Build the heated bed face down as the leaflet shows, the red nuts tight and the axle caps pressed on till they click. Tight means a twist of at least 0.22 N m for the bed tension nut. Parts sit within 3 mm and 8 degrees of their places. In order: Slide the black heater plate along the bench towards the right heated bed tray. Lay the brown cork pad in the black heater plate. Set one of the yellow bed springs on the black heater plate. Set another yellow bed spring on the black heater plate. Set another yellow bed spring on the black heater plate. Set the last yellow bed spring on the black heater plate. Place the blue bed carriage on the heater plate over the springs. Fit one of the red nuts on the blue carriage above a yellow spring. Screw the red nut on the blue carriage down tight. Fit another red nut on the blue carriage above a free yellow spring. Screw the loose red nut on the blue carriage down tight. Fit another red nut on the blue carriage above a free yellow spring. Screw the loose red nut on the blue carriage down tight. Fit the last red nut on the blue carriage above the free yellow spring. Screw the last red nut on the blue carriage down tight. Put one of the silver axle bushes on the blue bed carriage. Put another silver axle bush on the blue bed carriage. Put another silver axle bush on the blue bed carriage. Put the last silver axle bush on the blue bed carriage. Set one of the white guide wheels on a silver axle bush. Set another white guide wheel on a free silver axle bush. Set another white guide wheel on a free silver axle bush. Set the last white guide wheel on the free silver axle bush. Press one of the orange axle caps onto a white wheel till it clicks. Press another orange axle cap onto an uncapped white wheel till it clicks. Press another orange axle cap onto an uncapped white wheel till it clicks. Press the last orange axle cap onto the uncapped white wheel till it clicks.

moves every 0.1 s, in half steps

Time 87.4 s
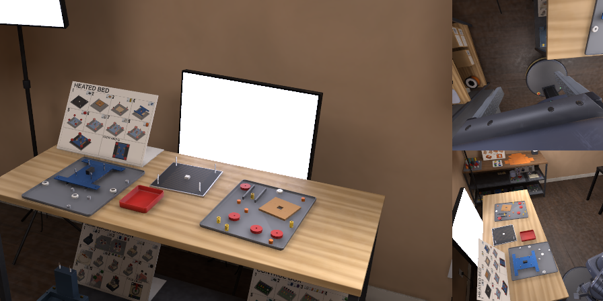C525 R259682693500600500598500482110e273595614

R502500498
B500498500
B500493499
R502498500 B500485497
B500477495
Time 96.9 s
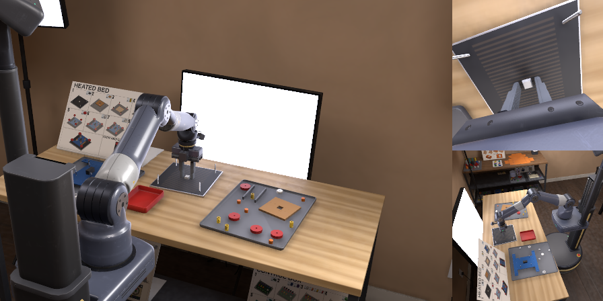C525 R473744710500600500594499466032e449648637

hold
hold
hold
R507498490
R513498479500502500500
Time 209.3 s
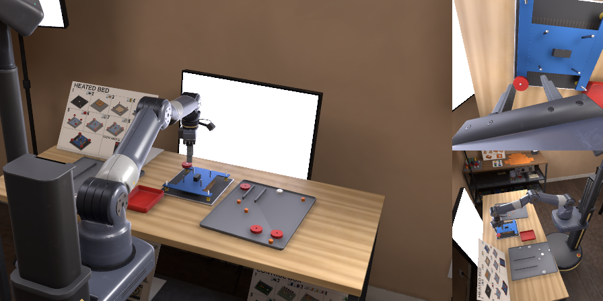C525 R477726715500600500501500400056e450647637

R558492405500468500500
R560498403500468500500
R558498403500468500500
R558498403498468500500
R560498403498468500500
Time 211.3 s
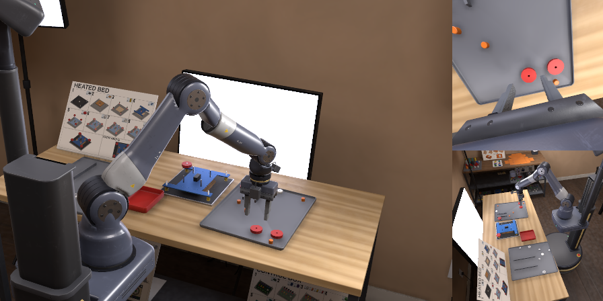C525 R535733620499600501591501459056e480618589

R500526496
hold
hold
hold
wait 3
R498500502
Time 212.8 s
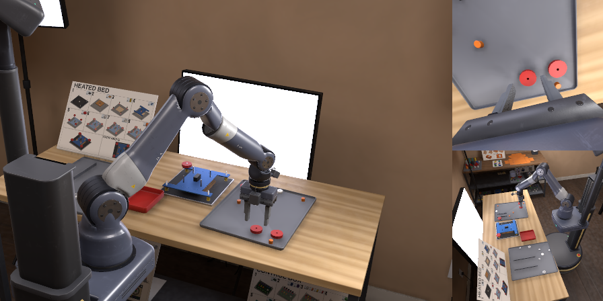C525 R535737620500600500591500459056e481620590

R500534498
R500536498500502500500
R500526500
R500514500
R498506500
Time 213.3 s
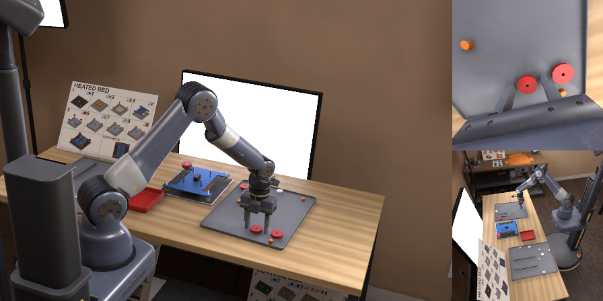C525 R535744620500600500591500459056e485624592

hold
hold
R500498498500500500460
R500498498500500500460
R500498500500500500460
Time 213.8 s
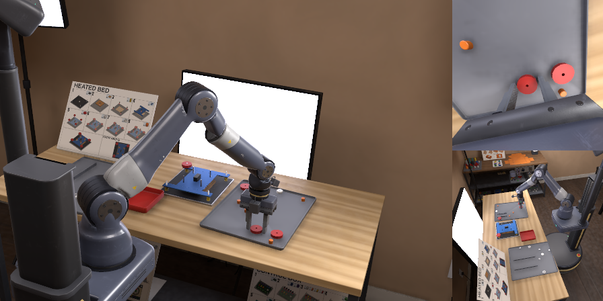C525 R535744620500600500591500459041e485624592

R498498500500500500460
R498500500500500500490
R498500498500500500490
R500496498500500500490
R498476498
R498452502
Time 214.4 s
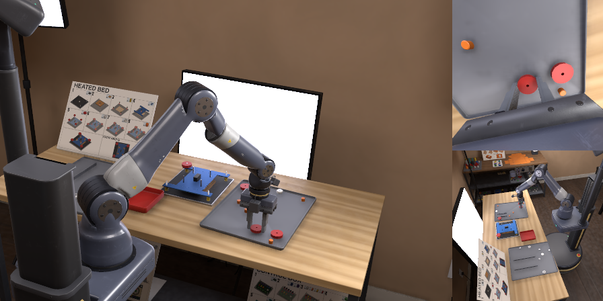C525 R535742619500600500591500459038e484623591

R496426508500496500500
R493412522500492500500
R485428551500482500500
R477456581500472500500
R472482599500468500500
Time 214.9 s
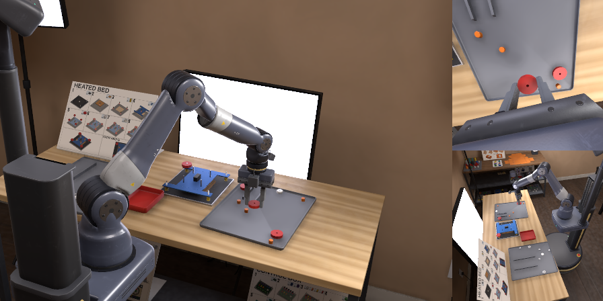C525 R532725630500600500596500471038e476616593

R470494602500466500500
R468500604500464500500
R468500604502464500500
R470500602502464500500
R470498600500466500500
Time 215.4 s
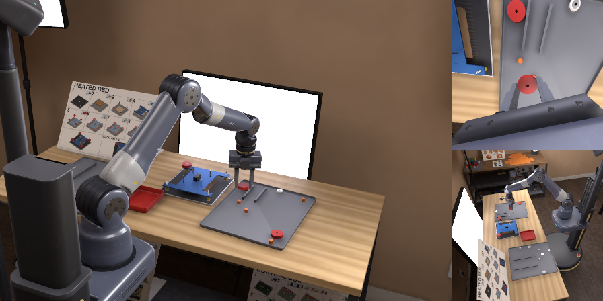C525 R524724659500600500600500504038e473624607

R470498602500466500500
R470500604502464500500
R470500602502464500500
R470498604502464500500
R470498602502466500500
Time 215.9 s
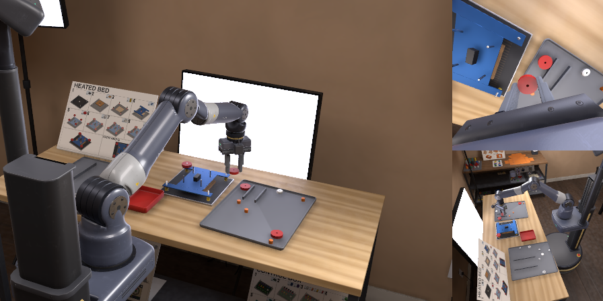C525 R516724688500600499593500537038e470639623

R472502597502468500500
R475514579500472500500
R483528555500480500500
R492528528502490500500
R498522508
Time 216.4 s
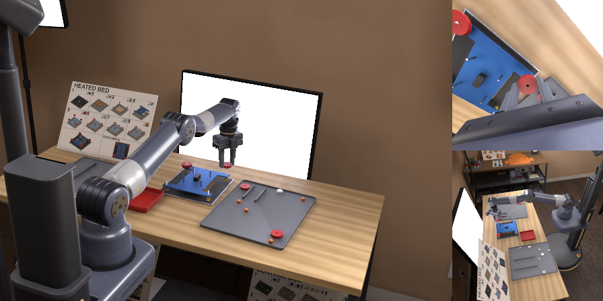C525 R511729707500600499583501556038e468662634

R500512500
R500504498
hold
hold
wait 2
R500498496
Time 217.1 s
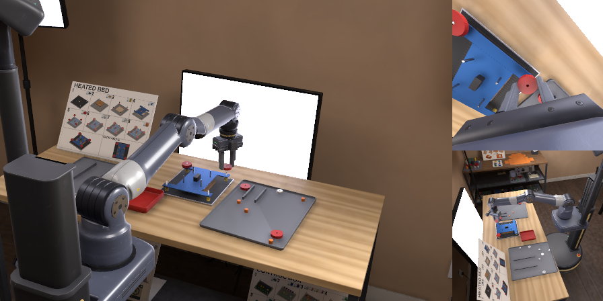C525 R511731707500600500583500556038e469663635

hold
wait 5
R498500498
R498506498
R498508498
R500510498
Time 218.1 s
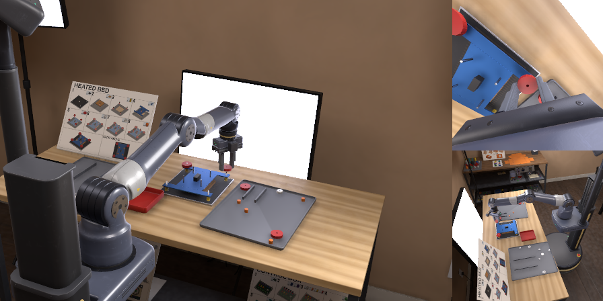C525 R511732707500600500583500556038e469662634

R500510498
R500510498
R498510498
R498510498
R500510498
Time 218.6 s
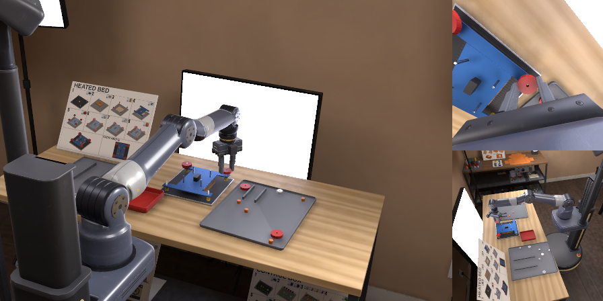C525 R511735707500600500583500556038e469664635

R500508498
R500506498
hold
hold
R500502498500546500500
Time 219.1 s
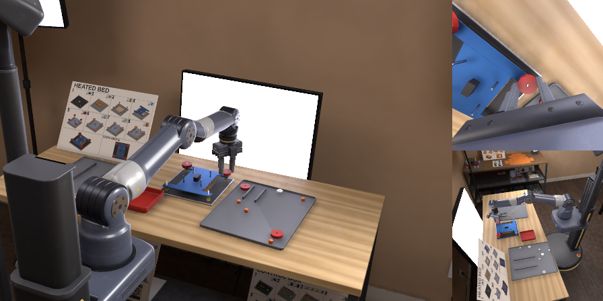C525 R511737707500600500583500556038e469665635

R500502498500590500500
R500502498500606500500
R500502498500608500500
R500502498500608500500
R500502498500608500500
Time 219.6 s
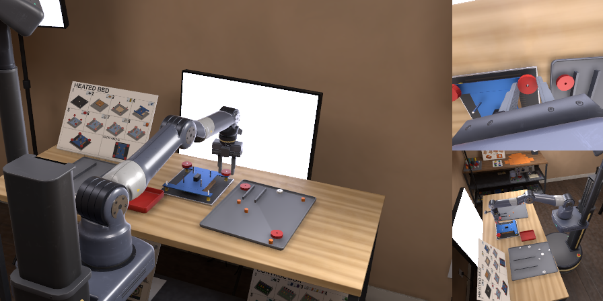C525 R511737707500600500597500477038e469664635

R500500498500610500500
R500500498500610500500
R500500498500610500500
R500500498500608500500
R500500498500608500500
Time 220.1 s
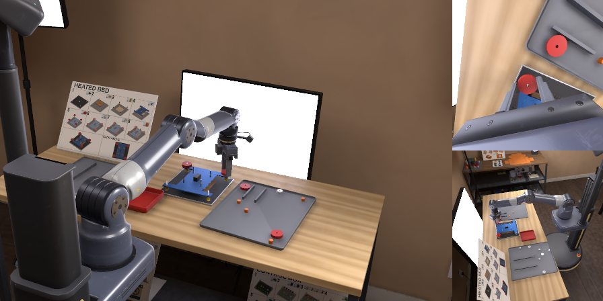C525 R511737707500600500521500402038e469664635

R500500498500608500500
R500500498498610500500
R500500498498606500500
R500500498500608500500
R500500498500608500500
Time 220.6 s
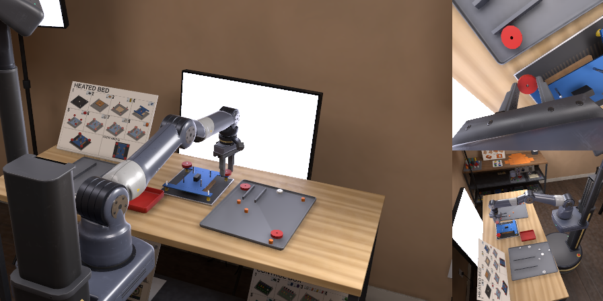C525 R511737707500600500428500431038e469664635

R500500498500608500500
R500500498500608500500
R500500498500606500500
R500500498500600500500
R500500498500562500500
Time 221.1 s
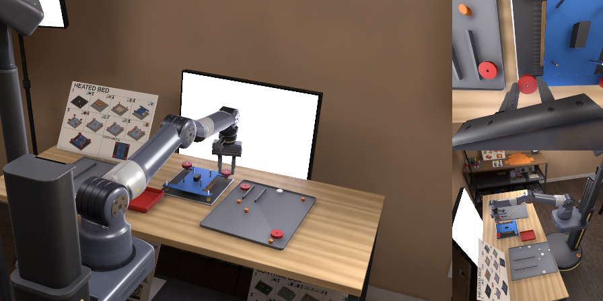C525 R511737707500600500403500523038e469664635

R500500498500522500500
hold
hold
R500500498500490500514
R500500498500476500510
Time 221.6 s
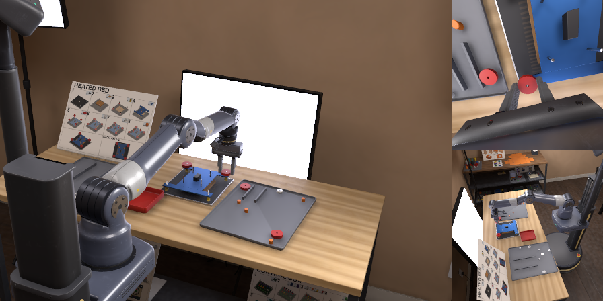C525 R511737707500600500405500530039e469664635

R500500498500440500500
R500496498500408500500
R498496498500394500500
R498498498500392500500
R500498498500390502500
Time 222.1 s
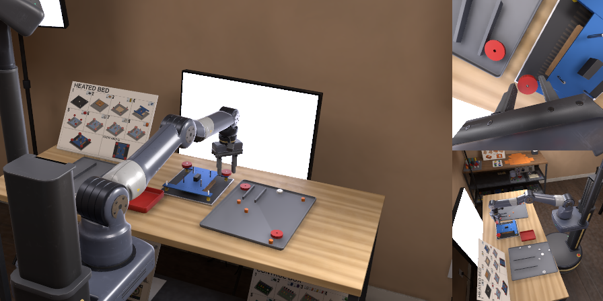C525 R511737707500600500408500461048e469664635

R500498498500392502500
R500498498502390500500
R498498498502392500500
R498498498500392500500
R500500498500392500500
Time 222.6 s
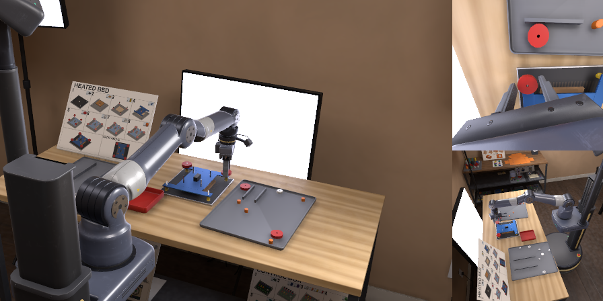C525 R511737707500600500497500400048e469664635

R500498498500392500500
R500498498500392500500
R498498498500392500500
R498498498500390500500
R500498498500390500500
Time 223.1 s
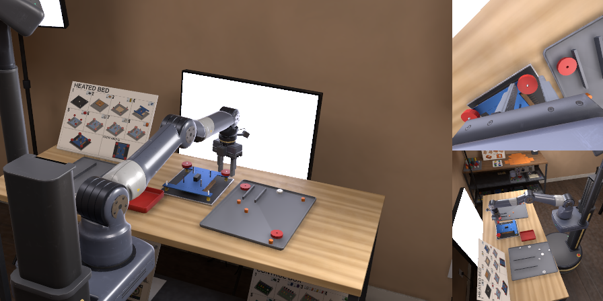C525 R511737707500600500584500445048e469664635

R500498498500390500500
R500498498500392500500
R500498498500390500500
R498500498500390500500
R498498498500392500500
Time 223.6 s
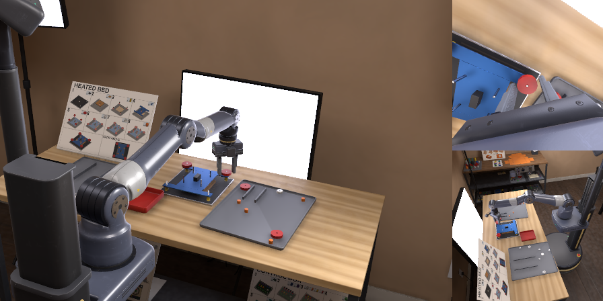C525 R511737707500600500590500544048e469664635

R500498498500392500500
R500498498500390500500
R500498498500392500500
R500498498500390500500
R498498498500390500500
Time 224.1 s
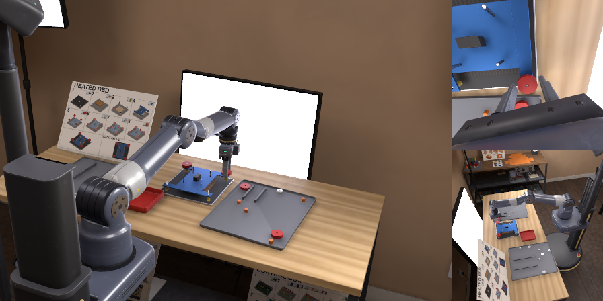C525 R511737707500600500519500598048e469664635

R498498498500392500500
R500498498502392500500
R500498498502400500460
R500498498500432500460
R498500498500470500460
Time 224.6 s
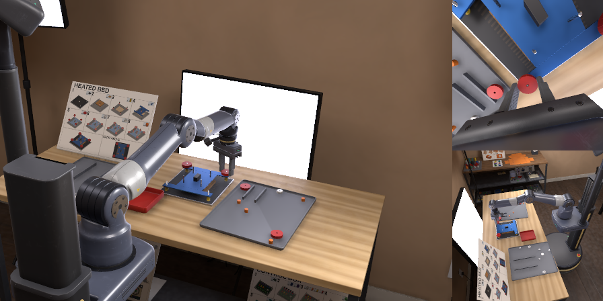C525 R511737707500600500428500569039e469663635

R500500498500490500490
R500500498500498500490
R500500498500500500490
hold
hold
hold
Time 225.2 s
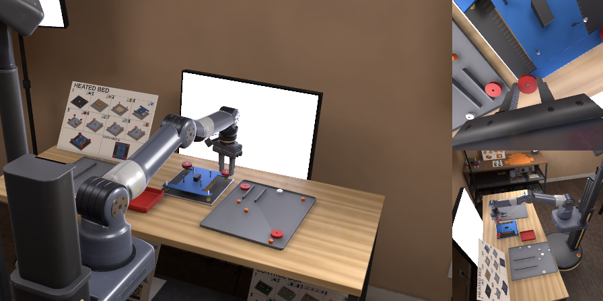C525 R511737707500600500425500566038e469664635

R500500498500544500500
R500500498500588500500
R500500498500604500500
R500500498500604500500
R500500498500604500500
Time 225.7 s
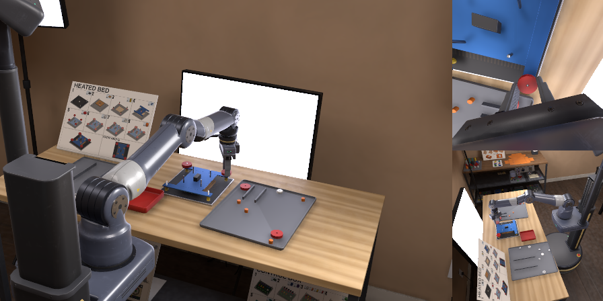C525 R511737707500600500496500600038e469664635

R500500498498604500500
R500500498498604500500
R500500498500604500500
R500500498500604500500
R500500498500604500500
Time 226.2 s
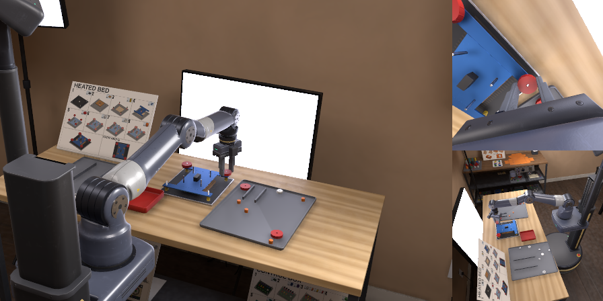C525 R511737707500600500581500559038e469664635

R500500498500604500500
R500500498500604500500
R500500498500604500500
R500500498500604500500
R500500498500604500500
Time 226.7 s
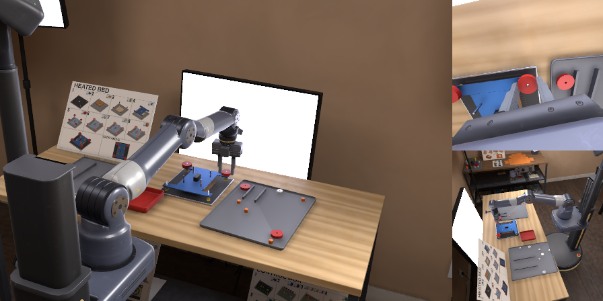C525 R511737707500600500594500466038e469664635

R500500498500604500500
R500500498500604500500
R500500498500604500500
R500500498500606500500
R500500498500604500500
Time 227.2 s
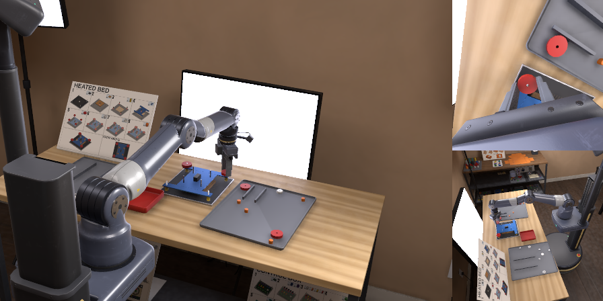C525 R511737707500600500523500403038e469664635

R500500498500602500500
R500500498500602500500
R500500498500604500500
R500500498498606500500
R500500498498604500500
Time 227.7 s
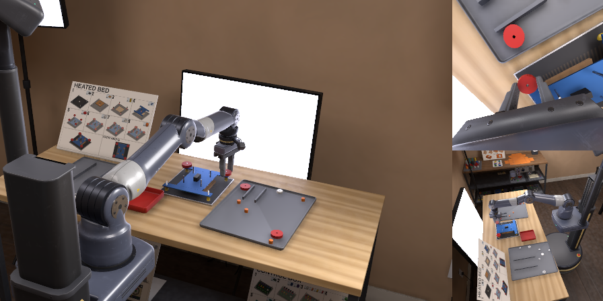C525 R511737707500600500432500427038e469664635

R500500498500602500500
R500500498500602500500
R500500498500604500500
R500498498500606500500
R500498498500596500500
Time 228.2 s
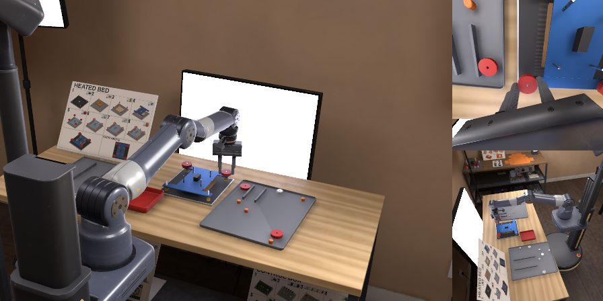C525 R511737707500600500401500515038e469664635

R500498498500560500500
R500498498500522500500
hold
hold
R500500498500492500514
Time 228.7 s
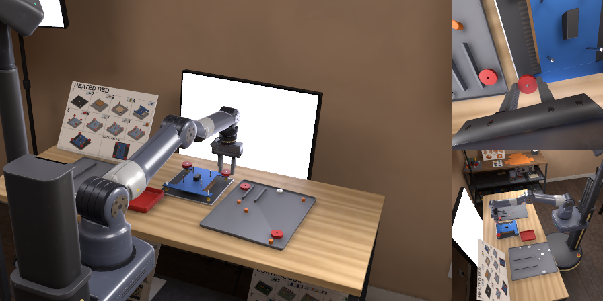C525 R511737707500600500405500531038e469664635

R500500498500476500510
R500500498500442500500
R498498498500410500500
R498498498500394500500
R498498498500392500500
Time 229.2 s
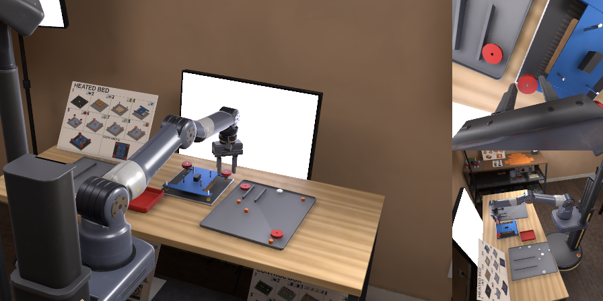C525 R511737707500600500408500461048e469664635

R500498498500392500500
R500498498502390500500
R500500498502390502500
R500498498500392500500
R500500498500390500500
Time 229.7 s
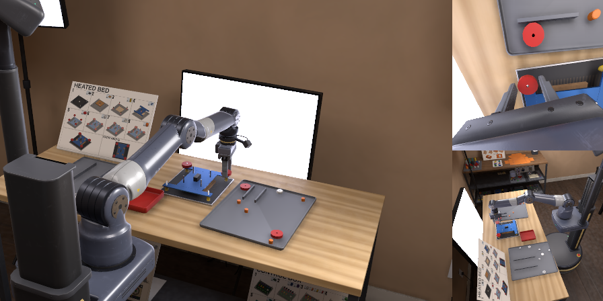C525 R511737707500600500486500401048e469664635

R498496498500390500500
R498498496500392500500
R498498498500392500500
R500498498500392500500
R500500498500390500500
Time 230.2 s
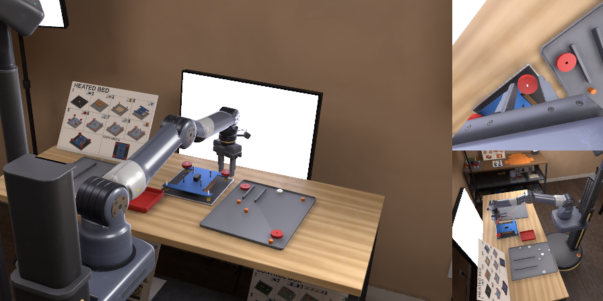C525 R511737707500600500570500429048e469664635

R500498498500390500500
R500498498500390500500
R500498498500390500500
R498498498500392500500
R498498498500392500500
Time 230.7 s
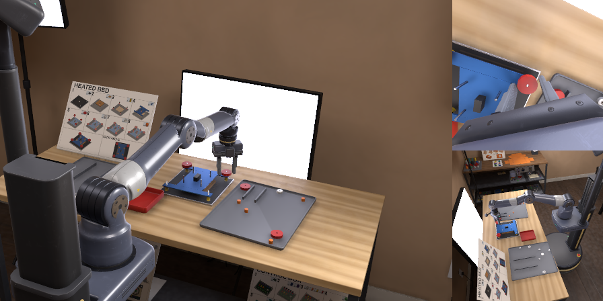C525 R511737707500600500594500534048e469664635

R500498498500392500500
R500498498500390500500
R500498498500392500500
R500498498500390500500
R500500498500390500500
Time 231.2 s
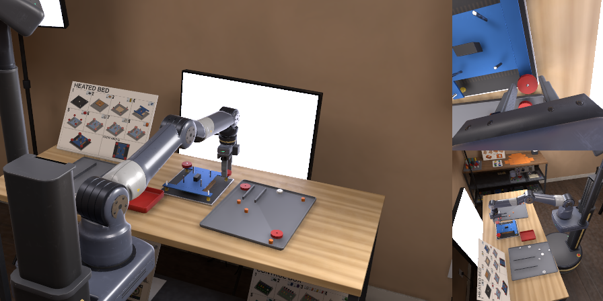C525 R511737707500600500519500598048e469664635

R498500498500390500500
R498498498500392500500
R500496498500392500500
R500498498500396502460
R500498498502432502460
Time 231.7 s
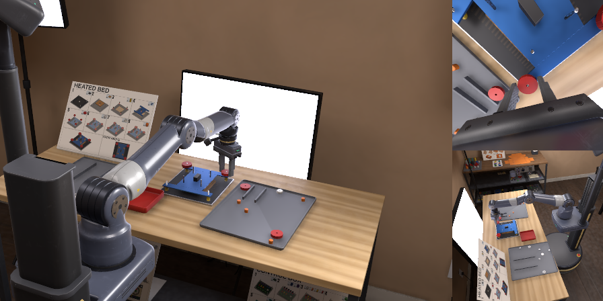C525 R511737707500600499434500575043e469664635

R500498498502472500460
R500498498500490500490
R500498498500498500490
R500498498500500500490
hold
hold
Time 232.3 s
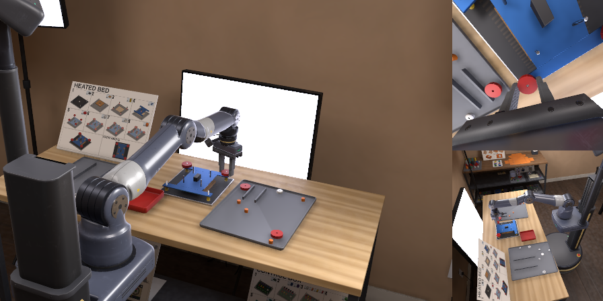C525 R511737707500600500425500566038e469665635

hold
R500498498500544500500
R500498498500588498500
R500498498500602498500
R500498498500602500500
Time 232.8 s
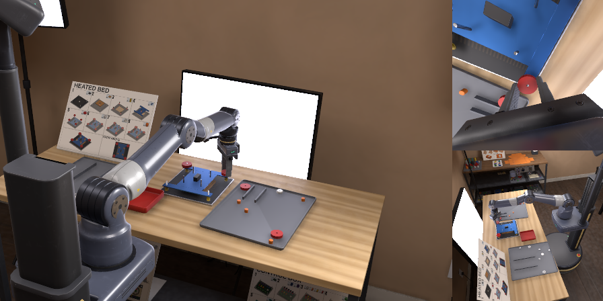C525 R511737707500600500477500597038e469664635

R500498498500604500500
R500498498500604500500
R500498498498604500500
R500498498498604500500
R500498498500604500500
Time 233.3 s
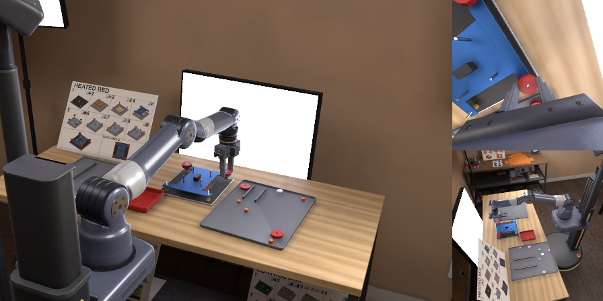C525 R511737707500600500568500573038e469664635

R500498498500604500500
R500498498498604500500
R500498498498606500500
R500498498500604500500
R500498498500602500500
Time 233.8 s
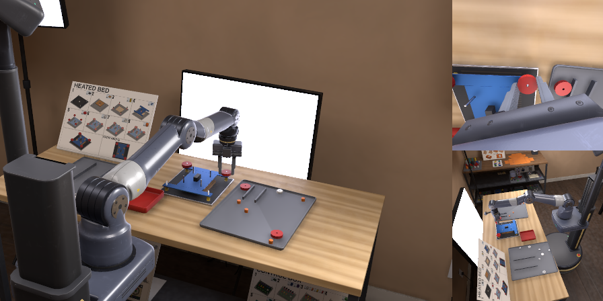C525 R511737707500600500599500484038e469665635

R500498498500602500500
R500498498500604500500
R500498498500606500500
R500498498500604500500
R500498498500604500500
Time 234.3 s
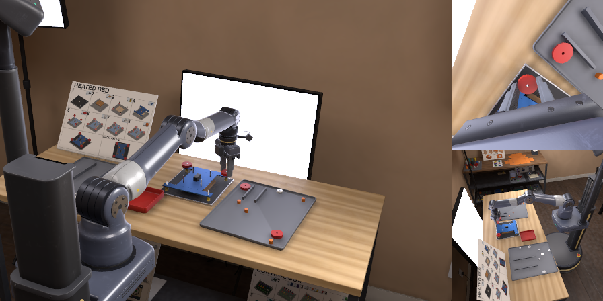C525 R511737707500600500551500414038e469664635

R500498498500604500500
R500498498500604500500
R500498498498604500500
R500498498498604500500
R500498498498604500500
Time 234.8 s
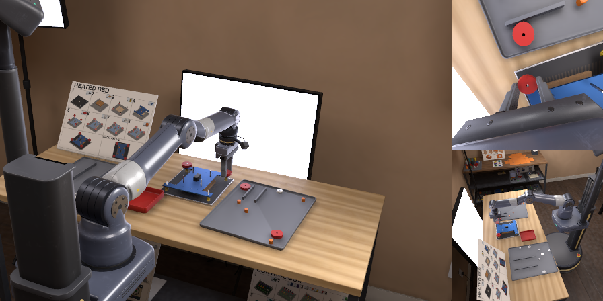C525 R511737707500600500448500415038e469664635

R500498498498604500500
R500496498498604500500
R500496498500606500500
R500496498500602500500
R500496498500604500500
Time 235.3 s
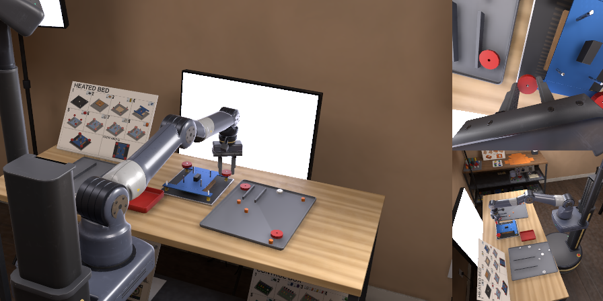C525 R511737707500600500400500496038e469664635

R500496498500596500500
R500496498500560500500
R500496498500522500500
hold
hold
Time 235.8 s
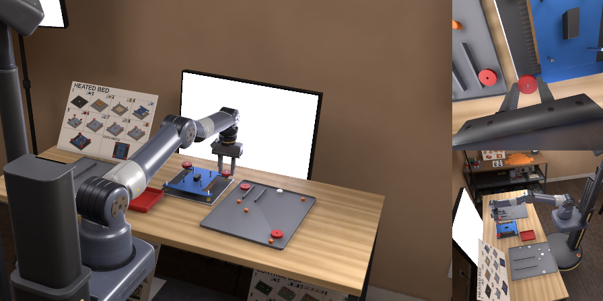C525 R511737707500600500405500532038e469664635

R500498498500492500514
R500498498500476500510
R500498498500440500500
R498500496500408500500
R498500498500394500500
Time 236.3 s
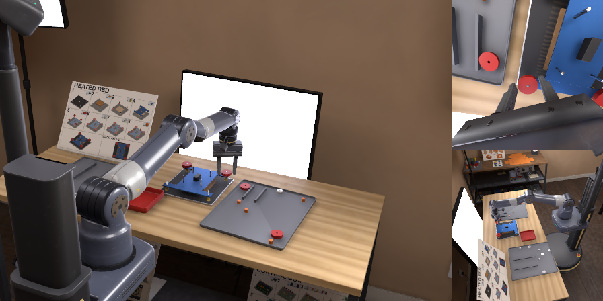C525 R511737707500600500402500481048e469664635

R498498498500392500500
R498498498500392500500
R500498498500392500500
R500498498500390500500
R500498498500390500500
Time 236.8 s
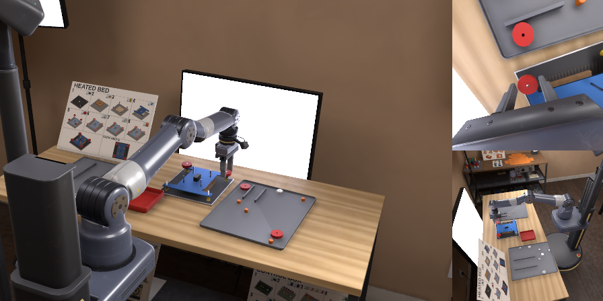C525 R511737707500600500465500406048e469664635

R498498498500390500500
R498500498500390502500
R500498498500390502500
R500498496500390500500
R498498496500392500500
